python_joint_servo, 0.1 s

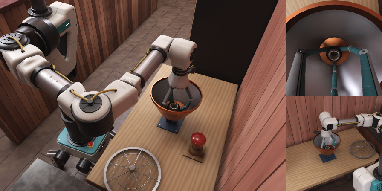R joints 90 23 -84 103 87 -95 138, 576 2 94, -1 0 -100, 52 -86 0, 49, tips 0 -30 198, 26 13 199, -27 17 199. Torso joints 294. Camera 665 -624 793, -25 66 -71, 94 35 0
arm.servo_j([1.574, 0.410, -1.459, 1.800, 1.518, -1.665, 2.409])
arm.gripper.move(0.049)
arm.move_thumb(0.000, -0.030, 0.198)
arm.move_index(0.026, 0.013, 0.199)
arm.move_middle(-0.027, 0.017, 0.199)
torso.move(0.294)

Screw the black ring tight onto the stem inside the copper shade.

arm.servo_j([1.579, 0.414, -1.451, 1.807, 1.527, -1.673, 2.448])
arm.gripper.move(0.034)
arm.move_thumb(0.000, -0.005, 0.191)
arm.move_index(-0.011, 0.004, 0.186)
arm.move_middle(0.003, -0.012, 0.186)
